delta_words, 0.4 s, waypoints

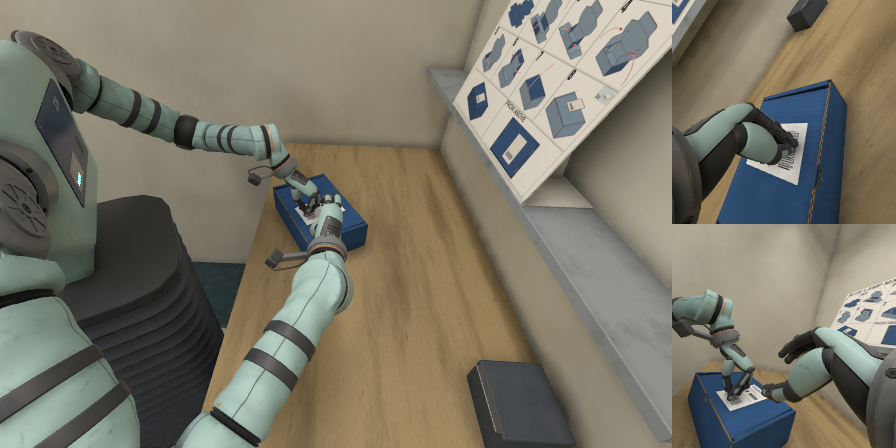R -20 403 458, -25 57 78, 42 -66 62, 43, tips 13 11 104, 18 67 105, 3 67 105. L -59 516 595, 0 100 0, -97 0 24, 0, tips 11 -38 102, 19 -39 105, 3 -41 104. Base. Camera 1405, 2 68 73, 100 -3 0

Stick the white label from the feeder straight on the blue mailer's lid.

R right 1 away 1 open 1t500500500i500500500m500499500 L left 8 up 27 away 15 tipaway 0 open 11t499513502i501486502m500489503 B500500500
